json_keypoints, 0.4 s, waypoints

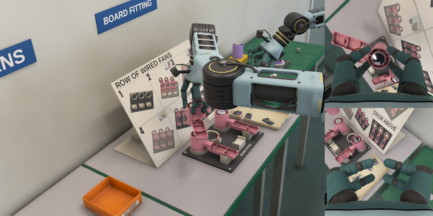R 452 -248 166, 54 45 -71, 65 -76 1, 16, tips 19 -16 109, 19 16 109, -19 16 109, -19 -16 109. L 523 71 169, 3 25 -97, 80 -58 -13, 32, tips 19 24 130, 19 -24 131, -19 -24 130, -19 26 131. Base. Camera 62 960 752, 47 -72 -50, -86 -51 -8
{"right": {"points": [386.8, -302.7, 251.1, 440.3, -234.4, 166.2, 463.6, -261.8, 166.5], "thumb": [18.8, -15.8, 109.0], "index": [18.6, 16.4, 109.1], "middle": [-18.6, 16.3, 109.0], "ring": [-18.6, -16.5, 108.8]}, "left": {"points": [519.8, 41.2, 285.0, 543.9, 55.9, 165.4, 501.8, 86.6, 172.3], "thumb": [19.0, 24.2, 130.1], "index": [18.6, -24.5, 130.6], "middle": [-18.6, -24.1, 130.3], "ring": [-18.6, 25.5, 130.7]}, "base": [0.0, 0.0, 0.000]}

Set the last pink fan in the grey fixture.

{"right": {"points": [386.9, -302.7, 251.3, 440.5, -234.7, 166.2, 463.5, -261.7, 166.5], "thumb": [18.8, -15.7, 109.1], "index": [18.6, 16.3, 109.1], "middle": [-18.6, 16.4, 109.1], "ring": [-18.6, -16.4, 108.9]}, "left": {"points": [524.0, -7.3, 261.2, 530.0, 17.8, 142.4, 492.6, 20.1, 147.1], "thumb": [18.8, 17.1, 128.1], "index": [18.6, -10.5, 126.5], "middle": [-18.6, -11.1, 126.4], "ring": [-18.6, 9.6, 125.8]}, "base": [-0.1, 0.0, 0.000]}
